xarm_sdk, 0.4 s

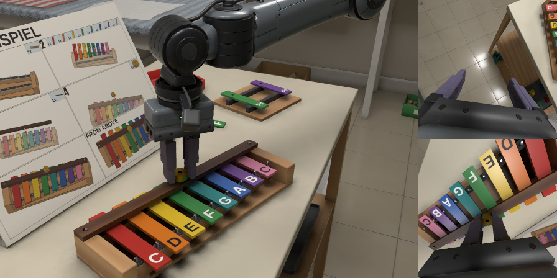R 598 -334 71, -1 -1 -100, 94 -35 0, 24. L 456 93 164, 40 -15 -91, -26 -97 5, 94. Base. Camera 1030 160 474, -63 -62 -47, -71 70 2
right.set_servo_cartesian([598.1, -334.0, 70.7, -179.8, 0.4, 69.7])
right.set_gripper_position(219)
left.set_servo_cartesian([456.0, 92.6, 164.0, 177.1, -24.9, -13.7])
left.set_gripper_position(850)
base.move(0.0, 0.0, 0.0)

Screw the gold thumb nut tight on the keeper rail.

right.set_servo_cartesian([598.6, -331.8, 69.6, -180.4, -0.2, 19.0])
right.set_gripper_position(2)
left.set_servo_cartesian([456.5, 93.4, 164.2, 177.1, -24.9, -13.7])
